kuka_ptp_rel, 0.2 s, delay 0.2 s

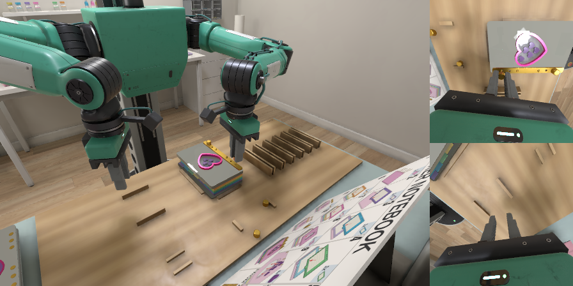R joints 115 49 -121 103 -77 75 -10, 585 -286 119, 1 0 -100, 85 -52 1, 24. L joints 83 13 -80 78 81 -97 144, 641 -9 91, -1 0 -100, -98 19 1, 13. Torso joints 549. Base. Camera 996 -348 449, -67 50 -55, 60 80 0

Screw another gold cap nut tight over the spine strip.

L: PTP_REL {A1 -0.44, A2 -0.05, A3 -0.19, A4 -0.06, A5 -0.35, A6 0.33, A7 0.23}
L: GRIP(0.0)
